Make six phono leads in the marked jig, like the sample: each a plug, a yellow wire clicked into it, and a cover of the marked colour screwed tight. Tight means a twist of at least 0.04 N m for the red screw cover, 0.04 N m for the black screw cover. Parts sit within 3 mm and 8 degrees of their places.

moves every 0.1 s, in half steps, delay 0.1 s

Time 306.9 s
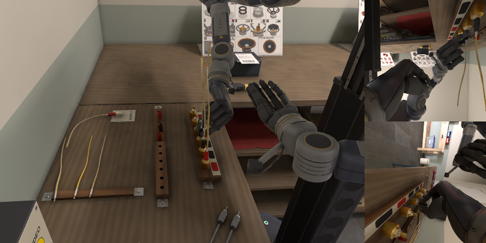C534 R519608398436562455557500418001t515536624i516557626m507545562r490543556l478542551e532541512 L546575395454454576461434436000t515459623i522449626m504450625r488449622l473447609e634573315

R500500502t500501500i500498500
R498498502500490502500t500499500i500501500
R496498502498460502500t501497500i500502500
R495498507500432500500t501496500i500503499
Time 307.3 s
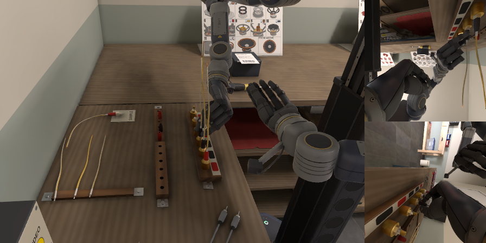C534 R519607398438561450563500422003t515534624i516559626m507545562r490543556l478542551e532541512 L546575395454454576461434436000t515459623i522449626m504450625r488449622l473447609e634573315

R491498509502416500500t500497500e453470476
R489498505500408500500i500503500m500500502r500499501l500499501e425480451
R488498501500404500500m500498503r500498503l501498502
R490498497500402500500m500498504r500497503l501497503
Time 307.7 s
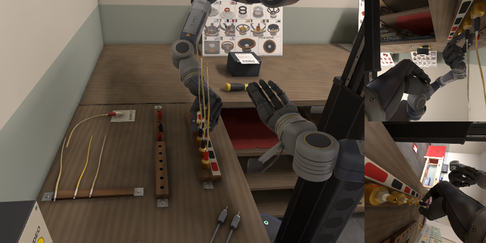C534 R518607399480561424597500475008t515531624i516562625m507545564r490542556l478541551e523535507 L546575395454454576461434436000t515459623i522449626m504450625r488449622l473447609e634573315

R489500495500400500500m500497505r500499506l501499505
R489500493500400500500i499500500m499500507l500500503
R491500491500400500500t500499500r500500503l500500502
R495500489500400500500m500501504r500500502l500500502e441494334
